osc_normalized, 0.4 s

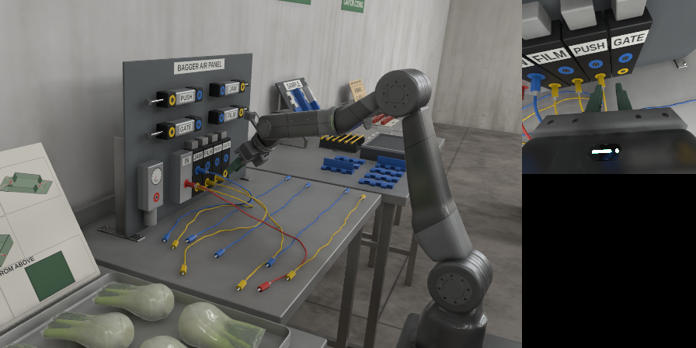R 728 -161 111, 70 -9 -71, -13 -99 0, 24. Base. Camera 52 1123 538, 40 -87 -29, -90 -43 6

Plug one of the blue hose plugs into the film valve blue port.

[-0.131, -0.367, 0.107, 0.001, -0.004, -0.431, 0.56, 0.000, 0.000, 0.000]
